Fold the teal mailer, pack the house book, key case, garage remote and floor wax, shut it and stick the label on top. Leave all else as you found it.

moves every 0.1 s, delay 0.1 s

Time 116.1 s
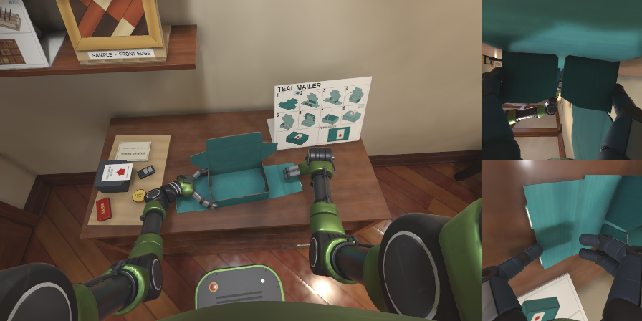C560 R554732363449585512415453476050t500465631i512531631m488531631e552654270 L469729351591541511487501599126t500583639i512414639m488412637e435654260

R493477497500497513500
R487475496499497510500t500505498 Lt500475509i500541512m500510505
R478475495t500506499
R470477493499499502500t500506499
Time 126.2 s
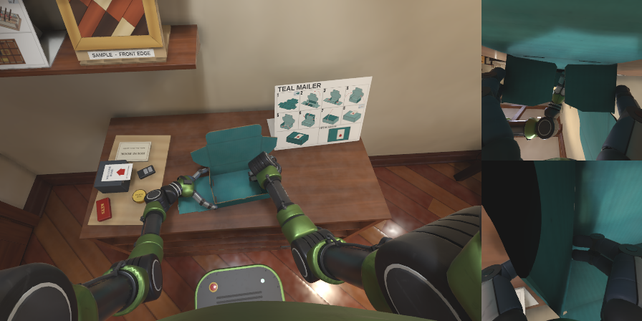C560 R520737363476595520404480480033t500471630i512521629m488520629e543653270 L470730350591541511488500599126t500590636i512413639m488408635e436654259

Rt500509496i500493498m500494498 Lt500493504i500504502m500507504
Rt500509497i500493498m500494498 Lt500496502i500503501m500505503
Rt500508497 Lt500497502i500501501
Rt500506499i500496499m500496499 Lt500498502m500504503
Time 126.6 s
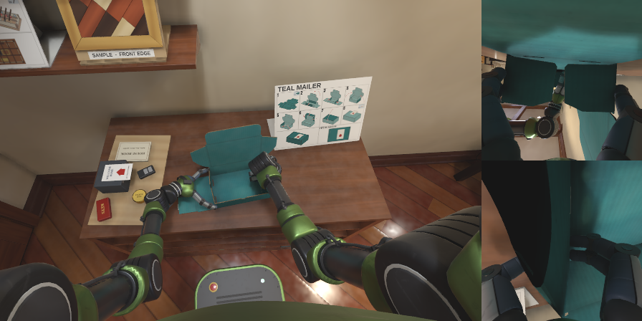C560 R520737363476595520404480480028t500472629i512517629m488516629e543653270 L470730350591541511488500599126t500588637i512414639m488409635e436654259

Rt500503499i500498499m500498499 Lt500498501m500505503
Rt500502500m500499500 Lt500499501m500504503
R500500499t500508497i500495497m500496498 Lt500499500i500501500
R501500499t500514495i500491496m500493496 Lt500500501m500503502
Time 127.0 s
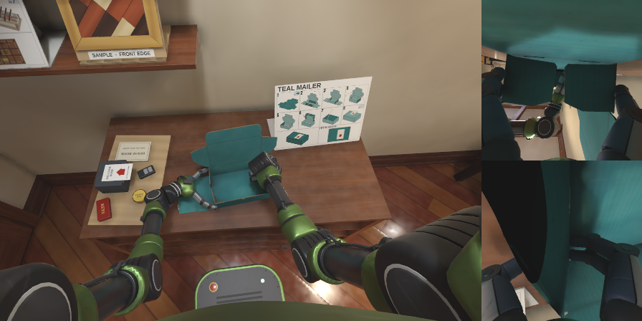C560 R520737363476595520404480480029t500471630i512517630m488516629e543653270 L470730350591541511487500599126t500589637i512413639m488408635e436654259

R502501499t500514494i500491495m500492495 Lt500501500
Rt500514495i500490496m500491496
R501501500i500490495m500491495
R501501500t500512496i500490495m500490495 Lt500499500
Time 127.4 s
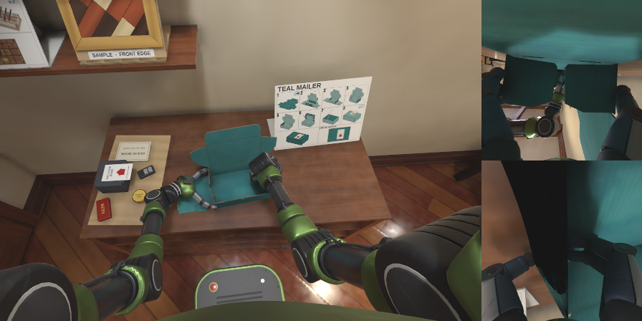C560 R521738363476595520404480480020t500476628i512514629m488513628e543653270 L470730350591541511488500599126t500590636i512413638m488408635e436654259

R501501500t500512496i500490495m500490495
Rt500512496i500490494m500490495
R501500499t500512496i500489494m500489494 Lm500502501
Rt500512496i500489494m500489494
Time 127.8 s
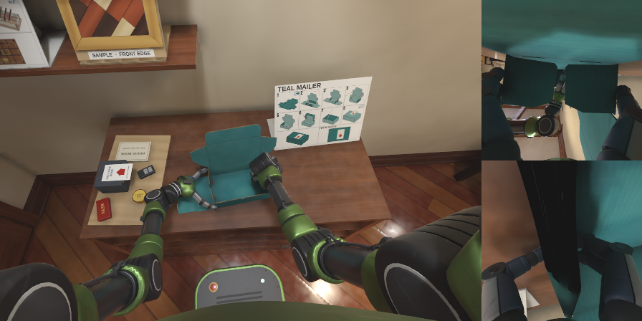C560 R521738363476595520404480480014t500479628i512511628m488510628e543653271 L470730350591541511488500599126t500590636i512413638m488408635e436654259

Rt500512496i500489494m500489494
R500499499t500513496i500488493m500488493 Lt500497501m500504502
Lt500495503i500503502m500505503
Li500504502
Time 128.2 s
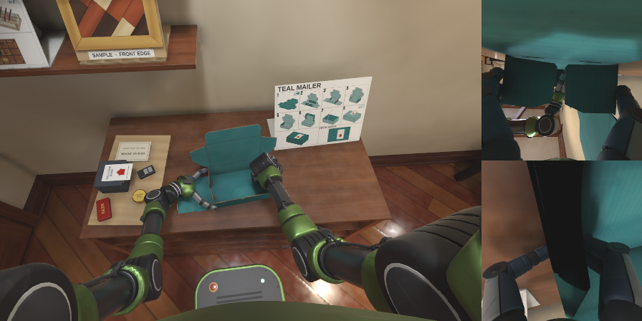C560 R522738364476595520404480480010t500481628i512508628m488508628e543653271 L470730350591541511488500599126t500590636i512412638m488408635e436654259

Lt500494504i500506503m500507504
R500498499499499504500t500509497i500492495m500492495 Lt500491505i500508504m500510505
R501497498497496518500t500503499i500498498m500497498 L503500499t500482508i500514507m500516508
R502495498494492532500t500499500i500501500m500501500
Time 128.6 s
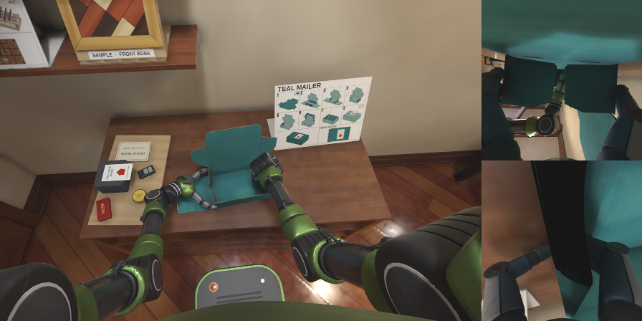C560 R522738363475595520405479479010t500481629i512508629m488508628e543653271 L470730350591541511488500599126t500588637i512413639m488409635e436654259

R503493498491490543500t500499499i500501499m500501499
R503492499489490543500i500500499 L503499500i500514506m500516508
R503493501492493532500t500501500m500499499 Lt500485507m500517509
hold
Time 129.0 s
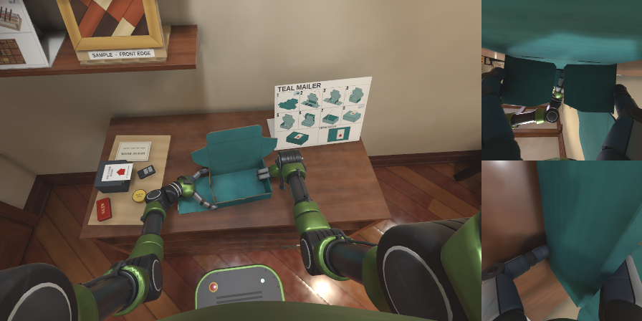C560 R522736363435576507425439475018t500477628i512512630m488511629e548653273 L470730350591541511487500599126t500586638i512414639m488409635e435654260

R500499500499498507500t500502500i500499500m500499500
Rt500506498i500496499m500496498 Lt500488506i500511505m500515507
Rt500510496i500493497m500493496 L501500499t500493504i500507504m500511506
Lt500497502i500503502m500506503
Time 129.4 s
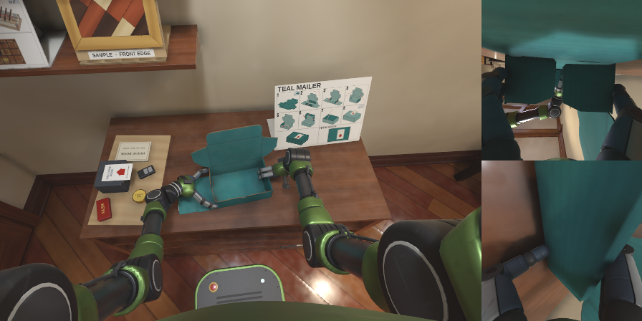C560 R522735363429570504431432475020t500475629i512513630m488512631e550652276 L470730350591541511487500599126t500585639i512415640m488411637e436654259

R499502498t500516491i500489494m500489493
R499505498t500520488i500487492m500487491 Li500504502
R499510498t500521488i500488493m500488492 Li500503502m500505503
R498514498t500520489i500489495 Lt500499501i500501501m500504502
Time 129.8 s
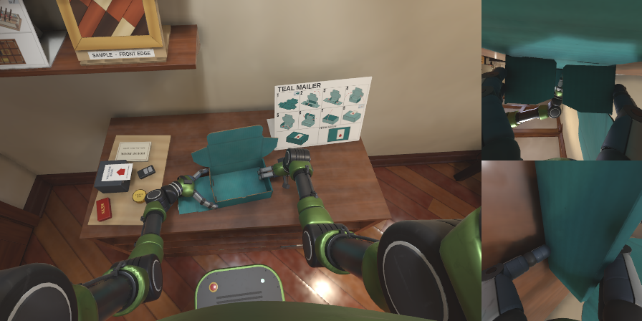C560 R522736364430571504430433475015t500477627i512509628m488508629e549652277 L470730350591541511487500599126t500586638i512415640m488411637e436654260

R498515498m500490494
R498516498 Lt500497502i500502501m500505503
R497516497499499504500 Lt500495502m500504502
R497515497500499502500 Lt500495503
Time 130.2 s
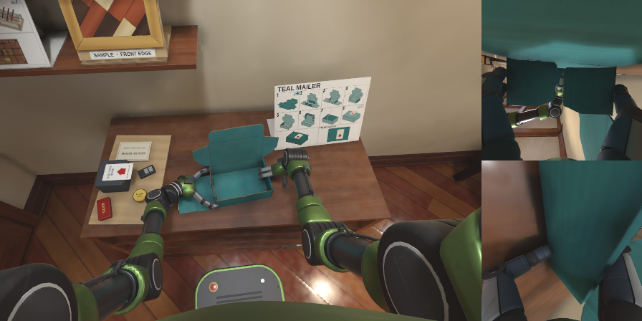C560 R523737366433574505428436475011t500480627i512509628m488508629e549652279 L470730351591541512487500599126t500587638i512415640m488412637e436654262

R496515497500499500500
R495514497500500498500 Li500502501m500504503
R495514496501501496500t500514492i500489495
R495513496501501494500 Lm500505503
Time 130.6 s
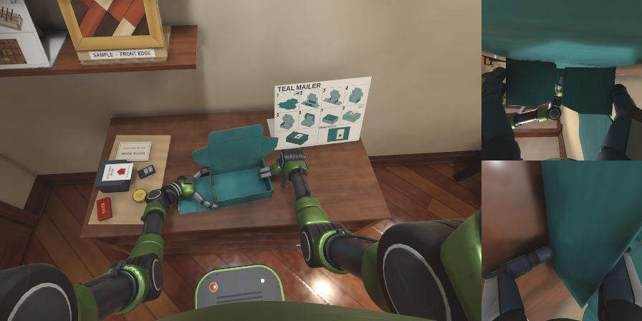C560 R523738365438578507423441475009t500483625i512509628m488508629e548652277 L470730351591541512487500599126t500586639i512415640m488411637e436654261

R495512496502502493500
R495512496502502491500
R495510496503502489500t500511495
R494508496503503487500
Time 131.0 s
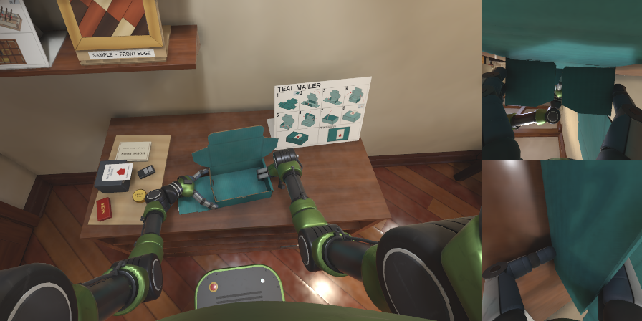C560 R522739365448585509416451476006t500484623i512507627m488507628e547653275 L470730351591541511487500599126t500586639i512415640m488411637e436654260

R495504496503503485500 Lt500496502i500504502m500507504
R495499496503503484500
R495497496505504485500
R496495497507504486500i500494497
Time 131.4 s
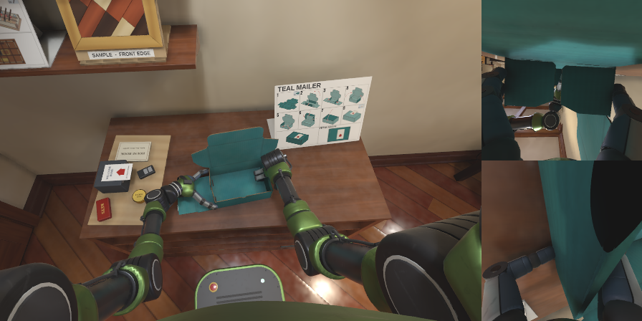C560 R522739364464592513408467478004t500484623i512505626m488505627e545653273 L470730350591541511488500599126t500585639i512414640m488410637e435654259

R496495498507503489500
Rt500514493i500492496m500491496
hold
R498499499t500515492
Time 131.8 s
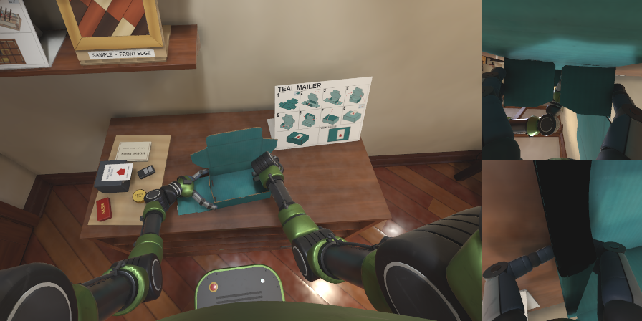C560 R522738364475595519404479479004t500484625i512504627m488504628e543653271 L470730350591541511488500599126t500585639i512414639m488410637e436654259

hold
Rt500515491
Lt500499501i500504502m500506504
Rt500514492i500493497m500492495 Lt500499500i500501500m500502501
Lt500501499i500499499m500499499
Lt500502498i500498498m500498498
Lt500504497i500498498m500498498
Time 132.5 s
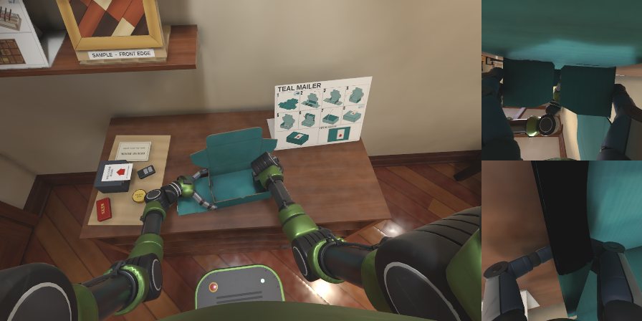C560 R522739364475595520404479479004t500484625i512504627m488505628e543653271 L470730350591541511488500599126t500585639i512412638m488408635e436654259

Rt500513492i500494497m500493495 Lt500505496i500497497m500497498
Lt500515490i500486491m500490493
Lt500515489i500485490m500488492
Ri500492497m500490495 Lt500510493i500492495m500493496
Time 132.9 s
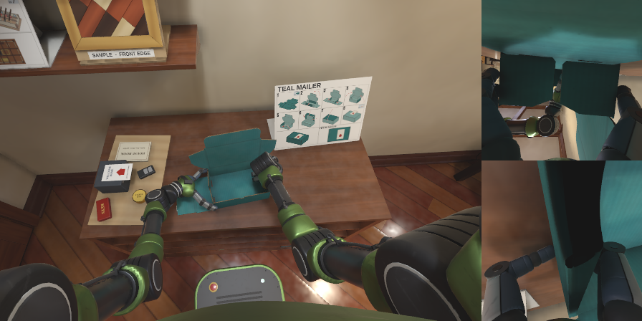C560 R521738363475595520404479479004t500485625i512505628m488506629e543653271 L470730350591541511488500599126t500597631i512401631m488402631e436654259

Lm500498499
Li500502501
hold
L497498499
L486493497m500501500
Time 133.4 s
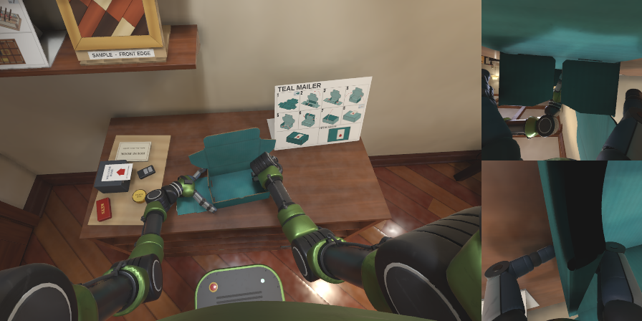C560 R521738363475595520404479479003t500485625i512505628m488506629e543653271 L470730350591541511487500599126t500602628i512400630m488397628e436654259

L473487495
L464483493
L463483493
L474488495
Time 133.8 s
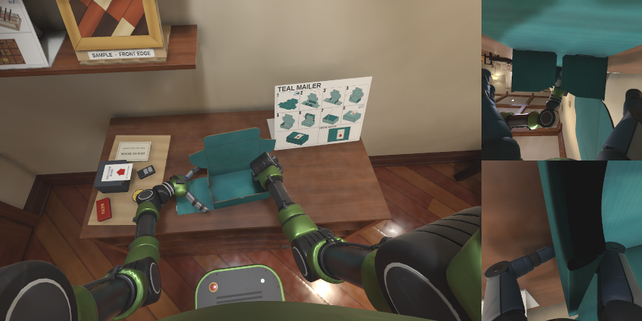C560 R521738364475595520404479479003t500485625i512505628m488505629e543653271 L462726349591541512487500599126t500602628i512400630m488399630e435654257

hold
hold
hold
L500499499
hold
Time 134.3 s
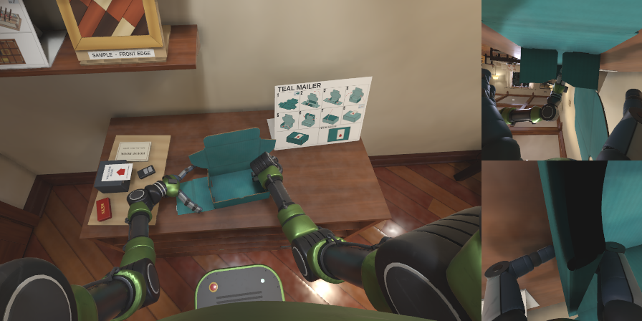C560 R521738363475595520404479479003t500485625i512505628m488505629e543653271 L457724348591541511487500599126t500602628i512400630m488399630e434654256

hold
L500499499
R501500499 L500498499
hold
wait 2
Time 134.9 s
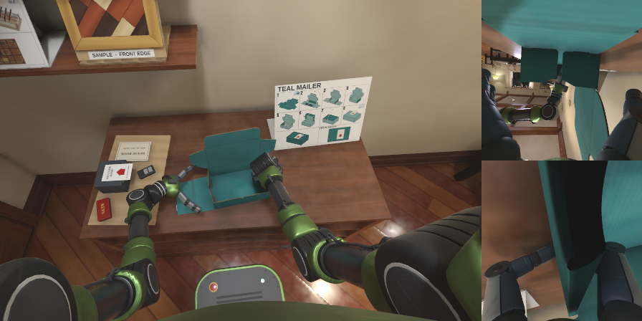C560 R522739363475595520404479479003t500485625i512505628m488505629e543653271 L457724348591541511487500599126t500602628i512400630m488399630e434654256

Rt500513491i500493498m500491495
Lt500500501i500499500m500500501
Lt500493506i500506505m500507506
Lt500482514i500517513m500518513
Lt500476515i500524515m500524515
Lt500480512i500521512m500520512
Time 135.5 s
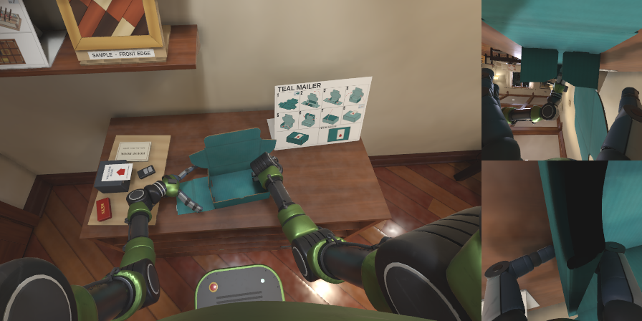C560 R522739363475595520404479479003t500485625i512505628m488506629e543653271 L457724348591541511487500599126t500595634i512405635m488406635e434654256

Lm500512506
hold
hold
L498499499501502501500t500499500m500502500
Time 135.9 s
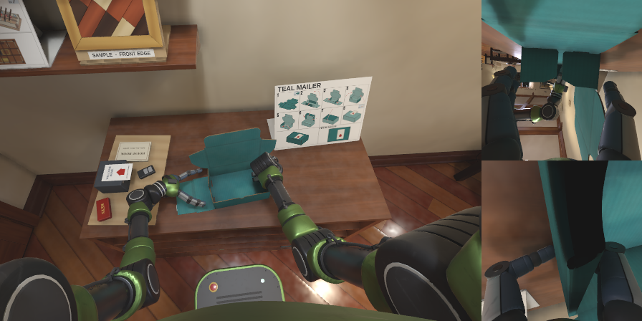C560 R522739363475595520404479479003t500485625i512505628m488506629e543653271 L457724348591541511487500599126t500575646i512426647m488425646e434654256

R500501499 L486497496502515509500t500491500i500510500m500510500
R500503499 L472496493503530519500t500488500i500512500m500512500
L460494490506542526500t500489499i500510499m500511499
L457494488509547528500t500490499i500510499m500511499
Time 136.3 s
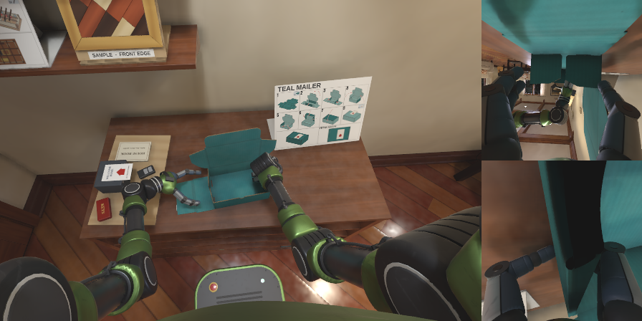C560 R522739364475595520404479479003t500485625i512505628m488505629e543653271 L451723347586551496506497600112t500565646i512436647m488437647e432654260

L460494489512549525500t500489500i500511500m500512500
L466494490514551522500t500488500i500512500m500513500
L475495492516552517500t500488500i500512500m500513498
L484496494516554513500t500489496i500512495m500512493
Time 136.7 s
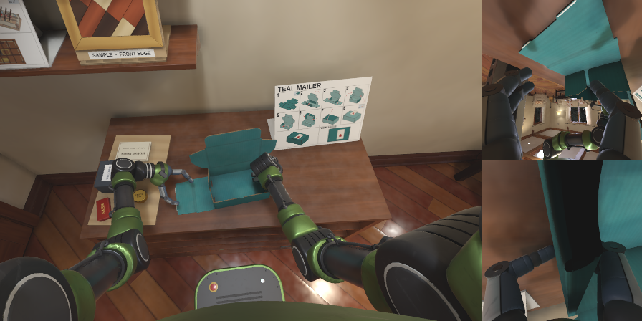C560 R522739364475595520404479479003t500485625i512505628m488505629e543653271 L438722343557575465559492580084t500552646i512449647m488451646e427649272

Rt500514490i500493499 L492497497515555508500t500488491i500512491m500514487
L498498499515555505500t500487485i500513485m500511487
L501498499519556504500t500493498i500504499m500502500
L503498498524556505500t500499497i500501497m500501497
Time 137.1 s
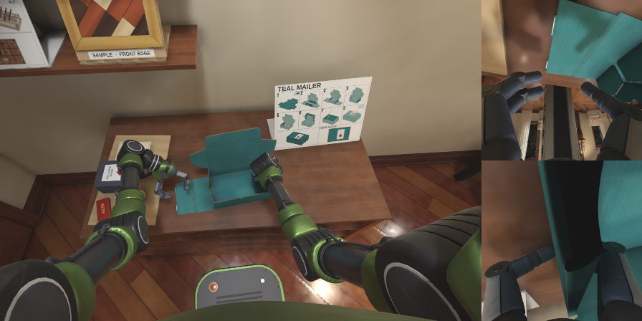C560 R522739363475595520404479479003t500485625i512505628m488506629e543653271 L434722342523587456595489529051t500536635i512466635m488468633e427645283

L503498496531556507500t500498499i500501499m500501499
L502498495536556508500t500489494i500509495m500508495
L502498494536556509500t500498496i500501497m500499499
L501498494534556510500t500495498i500503499m500504498
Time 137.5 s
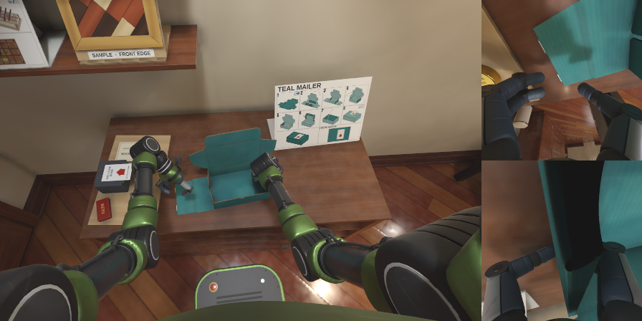C560 R522739363475595520404479479003t500485625i512505628m488506629e543653271 L434722341495599484593498463042t500530632i512470634m488471632e433649275

L501499495527555512500t500504498i500498498m500498499
L501499497520554514500i500499498
L501499498511553516500
L501498499505552518500t500501499i500499499
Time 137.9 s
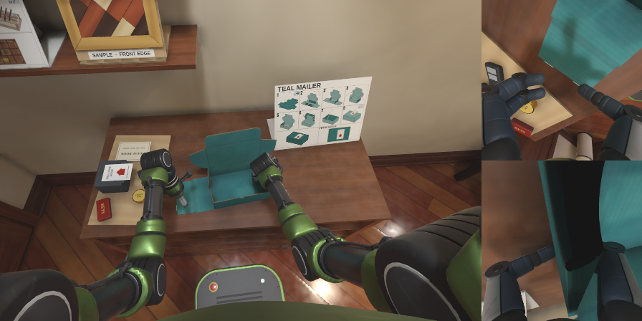C560 R522739364475595520404479479003t500485625i512505628m488506629e543653271 L434722341485596522553527419046t500532630i512469631m488469631e438654259

L501498500499552519500
L501497501496550518500
L500497501493544515500
L500498500492536511500
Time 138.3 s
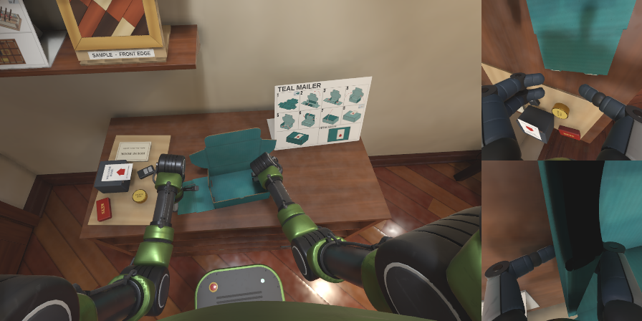C560 R522739364475595520404479479003t500485625i512505628m488506629e543653271 L434721342482593533493532405047t500532629i512469631m488469631e440655254

L500498500492530508500
L500499500492528506500
Ri500494499 L500498500493527504500
L499498500493527503500
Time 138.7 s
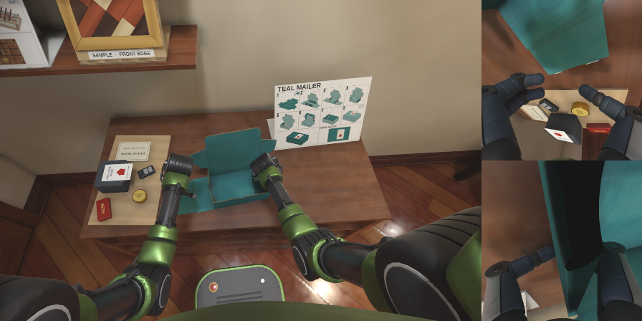C560 R522739364475595520404479479003t500485625i512505628m488506629e543653271 L434721342485594530457521412047t500532629i512468631m488469631e441655255

L499498500494527502500
L499498500495528501500
L499499500496528500500
L499499500497528498500
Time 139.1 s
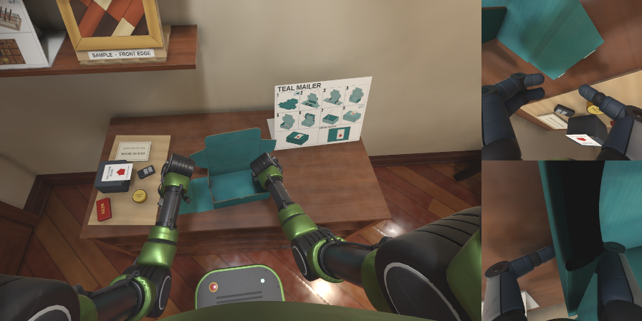C560 R522739364475595520404479479003t500485625i512505628m488506629e543653271 L434720342492596528431515429047t500532629i512468631m488469631e441655254

L499499500498527497500
L499499500499528497500
L499504500501531496500
L499510500502533495500
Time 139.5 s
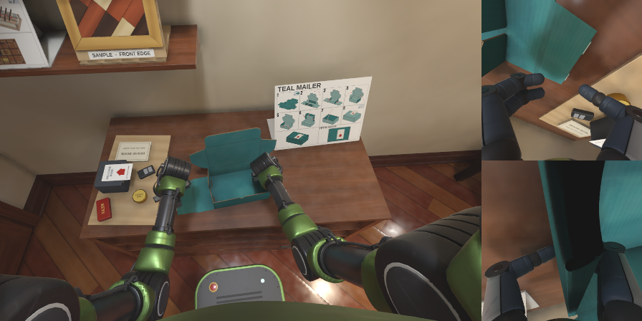C560 R522739364475595520404479479003t500485625i512505628m488506629e543653271 L434720342504597526413515454047t500532629i512468631m488469631e440655251

L498521500502529495500
Rt500515489i500495500 L499529500502522496500
L499525499501513497500
hold
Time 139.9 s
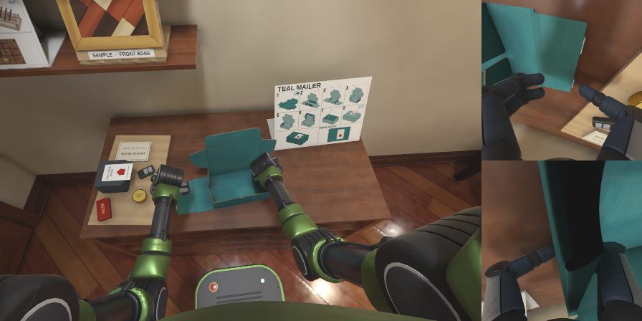C560 R522739364475595520404479479003t500485625i512505628m488506629e543653271 L434728343517596524404521484047t500532629i512468631m488469631e440656247

hold
hold
hold
hold
L502511501500499503500
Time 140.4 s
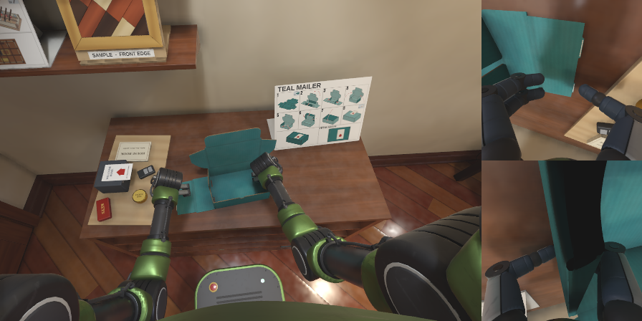C560 R522739364475595520404479479003t500485625i512505628m488506629e543653271 L433730343519595524403522487047t500532629i512468631m488469631e439656247

L503522501499499505500
L503527501499499506500
L503524501499499505500
L504515501
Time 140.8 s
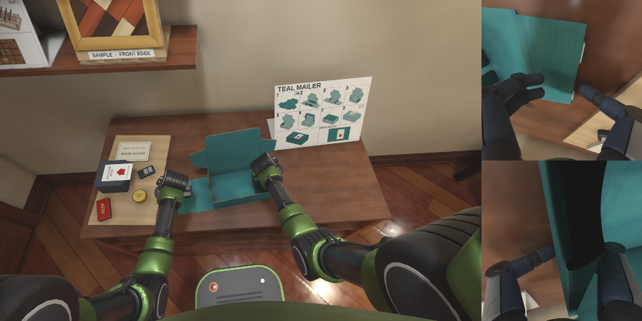C560 R522739364475595520404479479003t500485625i512505628m488506629e543653271 L434736343514596523403517486047t500532629i512468631m488469631e440655249

L506507501
L508502500
L509502500
L507502500
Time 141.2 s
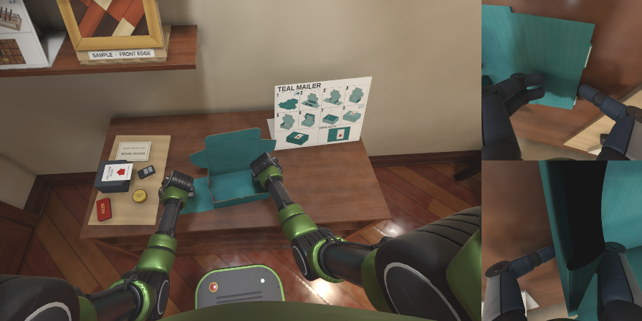C560 R522739364475595520404479479003t500485625i512505628m488506629e543653272 L436738344511597523402515485047t500532629i512468631m488469631e440655252

L506502500
L504500499501501495500t500500502
L503499499502502491500
L502496498503503487500
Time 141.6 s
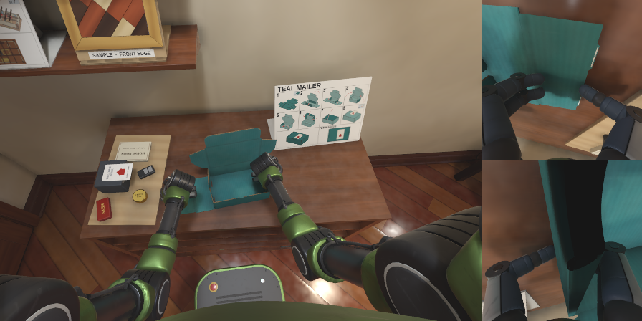C560 R522739364475595520404479479003t500485625i512505628m488506629e543653272 L437738344513596523402516486047t500533629i512468631m488469631e440655252

L502494498503503484500
L502492498504504482500
Rt500515488i500495501 L501489498504504481500
L501486498505504482500
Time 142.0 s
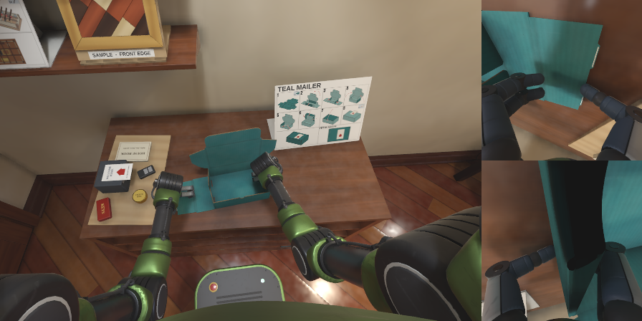C560 R522739364475595520404479479003t500485625i512505628m488506629e543653272 L438736344530592525406533490049t500535631i512468631m488469631e440655249

L501483498506504482500t500496499
L502481499507504484500
L504479499507504485500t500494498
L509477500505503488500t500493498
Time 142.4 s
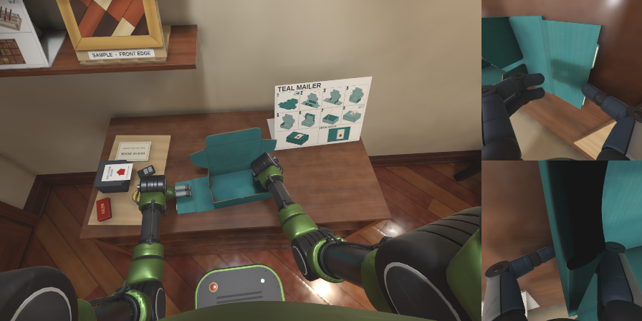C560 R522739364475595520404479479003t500485625i512505628m488506629e543653271 L438731343548583528414551496051t500537631i512468631m488469631e439656245

L515475502503502490500t500492498
L523474504t500491498
L530476505501501497500t500491498
L539482507500500500500t500491499
